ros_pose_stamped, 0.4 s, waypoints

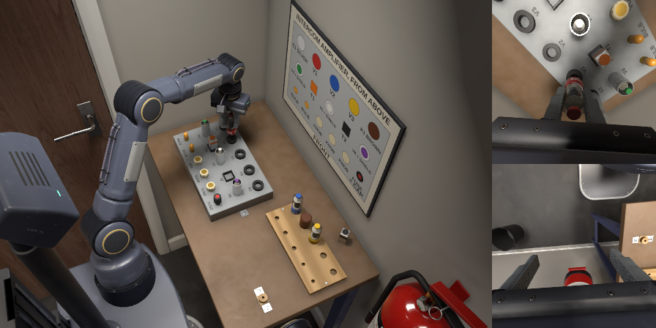R 329 -300 222, 0 0 -100, -3 100 0, 110. L 505 466 134, 0 0 -100, -72 69 0, 28. Camera 166 -464 1224, 23 56 -80, 92 -39 0
right_pose: {position: {x: 0.3295, y: -0.2997, z: 0.2220}, orientation: {x: -0.014, y: 1.000, z: 0.002, w: 0.002}}
right_gripper: {position: 0.1100}
left_pose: {position: {x: 0.5050, y: 0.4663, z: 0.1345}, orientation: {x: -0.394, y: 0.919, z: 0.001, w: 0.001}}
left_gripper: {position: 0.0277}

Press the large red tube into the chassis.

left_pose: {position: {x: 0.5040, y: 0.4657, z: 0.1260}, orientation: {x: -0.394, y: 0.919, z: 0.001, w: 0.002}}
left_gripper: {position: 0.0002}
